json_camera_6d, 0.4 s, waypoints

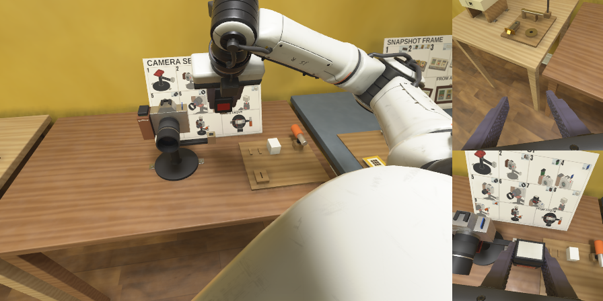R -9 -122 542, -8 20 98, 99 -10 10, 43. L -572 239 275, -47 21 86, 71 -48 51, 69. Base. Head -44 44. Camera 556, 0 -72 -69
{"right": {"position": [-0.009, -0.122, 0.542], "rotation": [-0.122, -0.974, 0.193, 0.989, -0.103, 0.103], "gripper": 0.043}, "left": {"position": [-0.572, 0.239, 0.275], "rotation": [-0.518, -0.852, -0.076, 0.715, -0.481, 0.508], "gripper": 0.069}, "base": [0.000, 0.000, 0.000], "head": [-0.769, 0.763]}

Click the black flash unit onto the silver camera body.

{"right": {"position": [-0.118, -0.167, 0.500], "rotation": [-0.121, -0.974, 0.189, 0.989, -0.103, 0.102], "gripper": 0.034}, "left": {"position": [-0.572, 0.239, 0.275], "rotation": [-0.518, -0.852, -0.077, 0.716, -0.481, 0.507], "gripper": 0.069}, "base": [0.000, 0.000, 0.000], "head": [-0.769, 0.763]}
